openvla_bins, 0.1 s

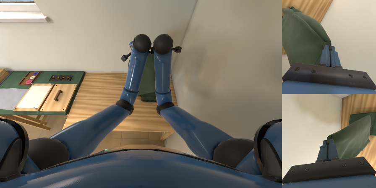R 104 -258 610, 7 -27 96, 13 96 26, 6. L -42 -258 635, -21 -20 96, -37 -89 -27, 6. Base. Head 0 57. Camera 1754, 0 -54 -84

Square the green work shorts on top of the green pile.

125 131 126 129 128 128 9 126 131 126 129 130 132 10 128 128 128 128 128
